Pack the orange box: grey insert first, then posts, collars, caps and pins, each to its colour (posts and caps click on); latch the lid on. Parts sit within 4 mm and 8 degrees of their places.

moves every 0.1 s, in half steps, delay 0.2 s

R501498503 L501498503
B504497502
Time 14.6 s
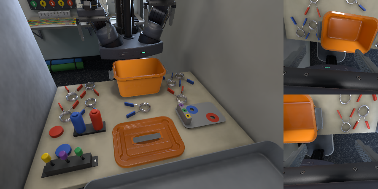C539 R444564432500600500404500472110e406480495 L518549436500600500404500473110e542481511

B514490505
B528481510
B538474514
B543470516
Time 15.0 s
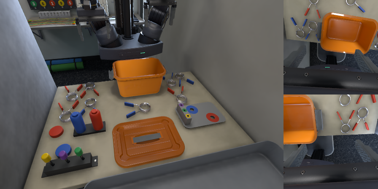C539 R444563426500600499404500471110e404480488 L518549432500600500404500472110e540481505

B541471515
B533477512
B522485508
hold
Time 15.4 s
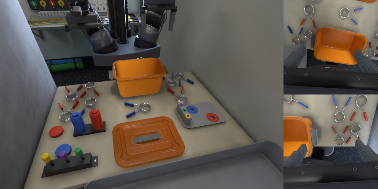C539 R442564403500600500406500467110e400480465 L515549412500600501405501467110e535481488

R503496508
hold
hold
hold
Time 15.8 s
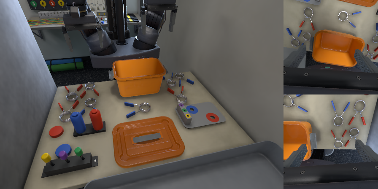C539 R442564403500600500406500466110e399480463 L516549412500600500406500467110e535480487

hold
hold
L506512496500492500500
L516532486500480500500
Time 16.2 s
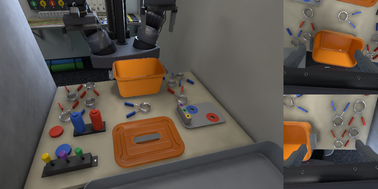C539 R442564402500600500406500466110e400480462 L516549411500600500406500467110e535481487

L530558472500466500500
L539576462500454500500
L545586455500448500500
L545586455498446499500
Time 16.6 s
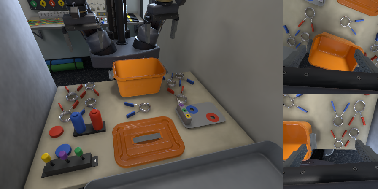C539 R442564402500600500406500466110e400480462 L521560405500600501416501446110e534483480

L545586455498446499500
L545588455498446499500
L547590456498446499500
L545588455497446501500
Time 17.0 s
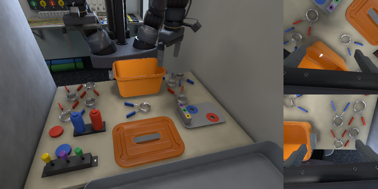C539 R442564402500600500406500466110e399480462 L531579395501600501444501417110e533490467

L545588455497446501500
L546590454500444500500
L545588455500446500500
L544588457498448499500
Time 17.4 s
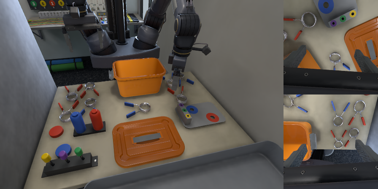C539 R442564402500600500406500466110e399480462 L540599385500600501481501402110e533502453

L540582460498452499500
L532568467498460499500
L524550479498472499500
L513532487497484501500
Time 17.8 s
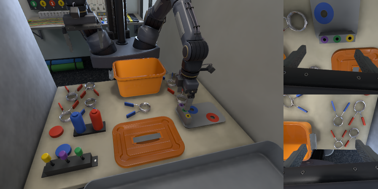C539 R442564402500600500406500466110e399480463 L549616377500600501515501401110e535516442

L507514495
L502502501500498500500
hold
L499498502
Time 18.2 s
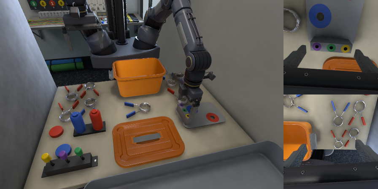C539 R442564402500600500406500466110e399480463 L550620375500600500523500403110e535521440

L499500502
L500512500
L502526501
L502538501
L501544503
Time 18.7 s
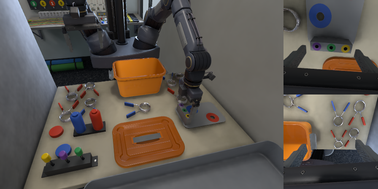C539 R442564402500600500406500466110e399480463 L550622374500600500523500403110e535522439

L499538502
L499528502
L499516502
L501510503
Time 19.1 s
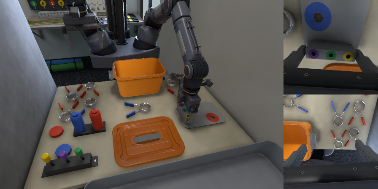C539 R442564402500600500406500466110e399480463 L551631374500600500523500403110e536527437

hold
hold
hold
hold
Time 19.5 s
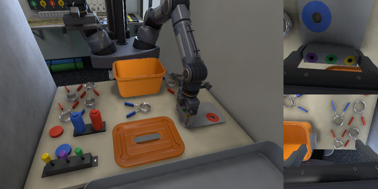C539 R442564402500600500406500466110e399480463 L551633374500600500523500403110e536528437

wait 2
L500496504
hold
L499498502
hold
R499498502500500500460 L499500502500500500460
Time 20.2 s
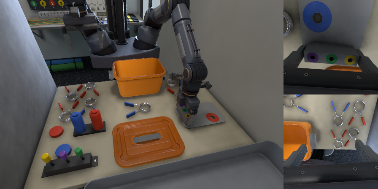C539 R442564402500600500406500466110e399480463 L551632375500600500523500403110e536528437

R499498502500500500460 L501498503500500500460
R501500503500500500460 L501498503498500499460
R501500503
L499498502500500500460
L499498502500500500490
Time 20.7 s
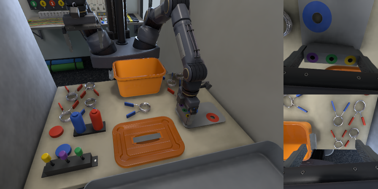C539 R442564402500600500406500466110e400480462 L551632375500600500523500403103e536527437

L499498502500500500490
R501498503500500500463 L501498503500500500490
hold
hold
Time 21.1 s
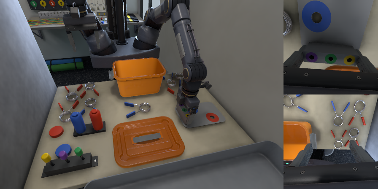C539 R442564402500600500406500466070e399480462 L551633375500600500523500403103e536527437

R500500500
R500504496
R503510490500498500500 L499496502
R505518482500494500500 L498482504500504500500
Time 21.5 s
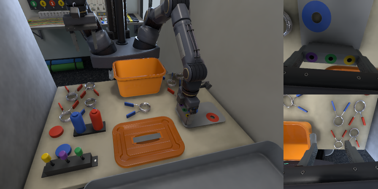C539 R442564401500600500406500466061e400480462 L551633375500600500523500403103e536527437

R505524473500492500500 L496462507500508500500
R506528470498490499500 L490440520500526500500
R507530468498490499500 L484426532500544500500
R506530470500492500500 L477426545500560500500
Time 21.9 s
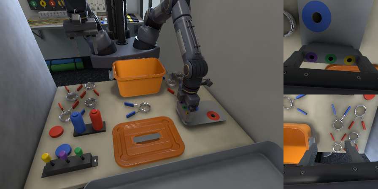C539 R443569395500600500408500461061e403480456 L550626376500600500514500401103e536522440

R507530468500492500500 L474438552501570498500
R508528466498492499500 L472444555501576498500
R507528468498492499500 L472444555501574498500
R506528470499492502500 L472444555500574500500
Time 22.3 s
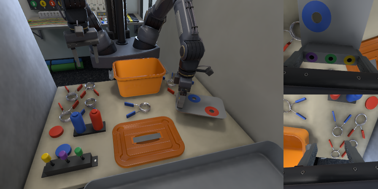C539 R445576388500600500411500455061e407483447 L544612386500600499465500406103e537507450

R507530468499490502500 L472444555500576500500
R507530468498490499500 L472444555500576500500
R507530468498492499500 L472444555500574500500
R507528468500492500500 L472446555501574498500
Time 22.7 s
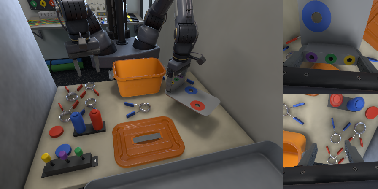C539 R447583381500600500414500449061e410486439 L538601398500600499421499439103e540496462

R507528468500492500500 L472452555501576498500
R507528468498492499500 L469468556500578500500
R507530468498490499500 L470482559500580500500
R507530468500490500500 L469492561500582500500
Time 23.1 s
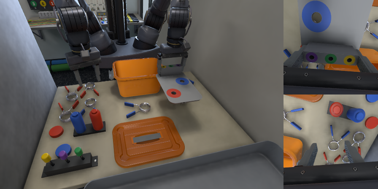C539 R448589373500600500417500444061e413490432 L532591410500600500400500492103e543489474

R507530468500492500500 L470498559500580500500
R507530468500492500500 L469498561500582500500
R507530468498492499500 L469498561500584500500
R506528470498492499500 L469498561500582500500
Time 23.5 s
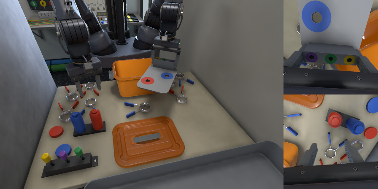C539 R450596366500600501421500439061e416496424 L526591422500600500414500550103e546486482

R506530470498490499500 L470498559500580500500
R506528474499492502500 L473500554499572502500
R505524478499494502500 L477502546499562502500
R503518486 L483504534499544502500
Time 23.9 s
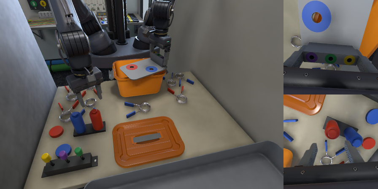C539 R451603359500600500425500434061e419502418 L520591434500600500456500590103e548484489

R502512492498498499500 L489504521500528500500
L495502511500512500500
R500498500
L499498502499500502500
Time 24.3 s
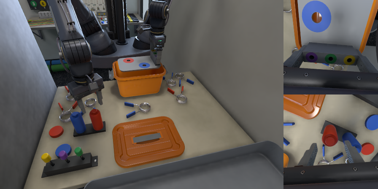C539 R452606357500600500426500432061e420505415 L517592439500600500478500598103e548483491

hold
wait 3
R501498503
R500496504
hold
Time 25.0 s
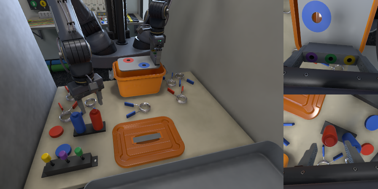C539 R452605357500600500426500433061e420504415 L517592439500600500478500598103e548483491

hold
hold
R502526501 L501510503501500498500
R504552502 L501524503501500494500
R504570502 L501540503
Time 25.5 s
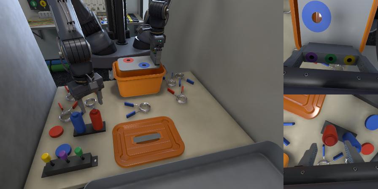C539 R452605357500600499426500433061e420505415 L517592439500600500478500598103e548483490

R502568501500500500500 L499550502
R499550502 L501568503
R499530502 L499584502
R499512502 L499592502
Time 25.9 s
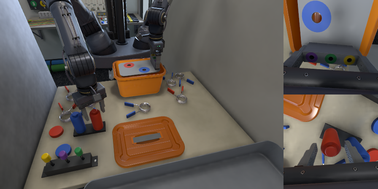C539 R452620357500600500426500432061e422512410 L517602439503600501478500598103e547487480

L499592502e485548414
L499582502e481546426
L500572504e478542437
L499548502
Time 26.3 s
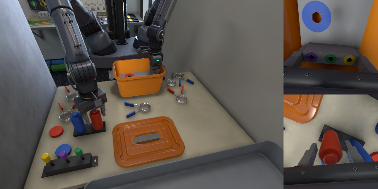C539 R452622357500600500426500433061e423513409 L517622439503600501478500598103e543496463

L499528502
L499512502
hold
hold
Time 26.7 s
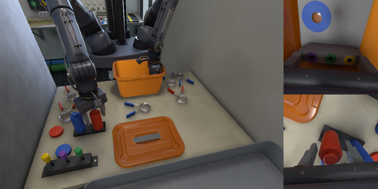C539 R452622357500600500426500432061e423513409 L517631439501600501479500598103e540500457

hold
R501498503500500500460 L504500502500500496510
R501498503500500500460
R501498503500500500460
hold
R499498502500500500460
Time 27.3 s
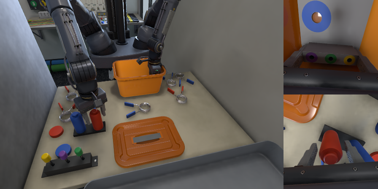C539 R452622357500600500426500433057e423513409 L517632439501600501478500598109e540500457

R499498502500500500490
R500490500500500500490 L499492502
R502474501500500500490 L499482502
R504454513 L499460502
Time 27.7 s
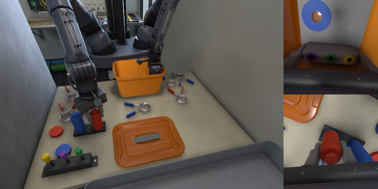C539 R452622357500600500426500433042e422512409 L517631439503600501478500598110e539500457

R511436532500502500500 L501432503
R520424557500506500500 L501404503
R530418582500508500500 L501382503
R532420597500508500500 L509384496502490501500
